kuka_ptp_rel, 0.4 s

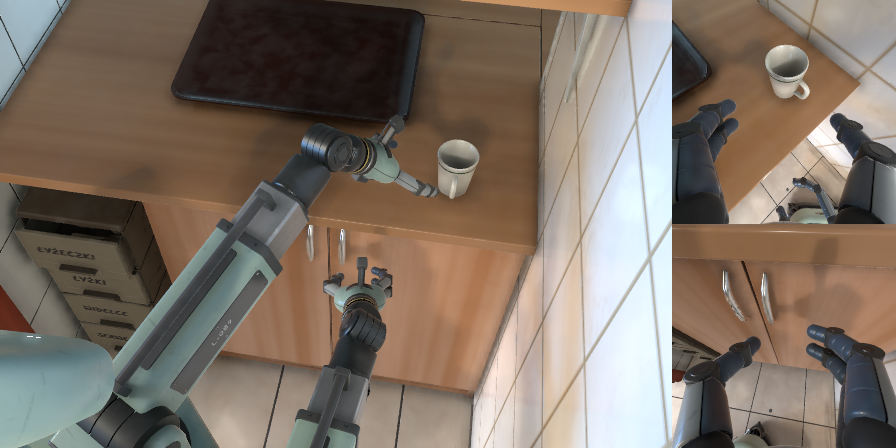R joints -38 79 67 27 -30 55, 535 287 778, 45 66 -61, 82 -57 0, 50, tips 0 -35 145, 12 33 146, -12 33 146. L joints 18 105 61 14 -62 71, 665 320 976, 72 1 -70, 2 -100 0, 104, tips 0 61 146, 12 -60 146, -12 -60 146. Torso joints 510. Camera 90 -291 1945, 33 49 -81, 82 -57 -1

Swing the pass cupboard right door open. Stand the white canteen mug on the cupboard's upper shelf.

R: PTP_REL {A1 -3.77, A2 -2.70, A3 20.0, A4 -7.51, A5 6.33, A6 10.31}
R: GRIP(51.9)
L: PTP_REL {A1 -4.59, A2 -0.55, A3 32.2, A4 -8.48, A5 0.41, A6 11.54}
L: GRIP(104.4)
